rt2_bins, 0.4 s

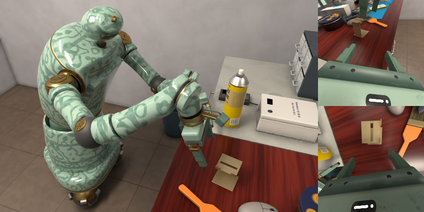R 763 -338 857, 35 13 -93, -1 -99 -14, 95. L 713 -195 806, 37 -85 -36, -91 -25 -35, 85. Camera 797 -871 1390, -26 76 -59, 95 32 0

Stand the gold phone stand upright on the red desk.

0 158 125 108 129 127 106 35 128 128 128 128 128 128 58
